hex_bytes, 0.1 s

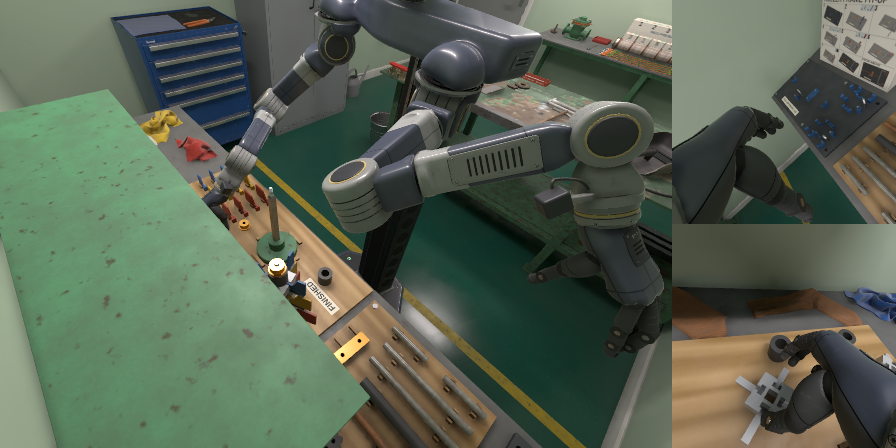R -315 710 589, 7 93 -35, -99 3 -13, 70, tips 15 5 124, 24 89 126, 6 89 125, -10 40 67, -21 39 59. L 353 368 199, 0 100 0, -52 0 86, 96, tips 15 12 123, 21 -106 124, 4 -106 125, -13 -107 122, -28 -104 102. Base. Camera 791, 5 74 68, 100 -7 0

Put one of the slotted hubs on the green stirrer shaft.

7BC7E880C7B982D873458800800800800800800800800800800800800800800800800800800800800800000800800800800800800800800800800800800800800800800800800
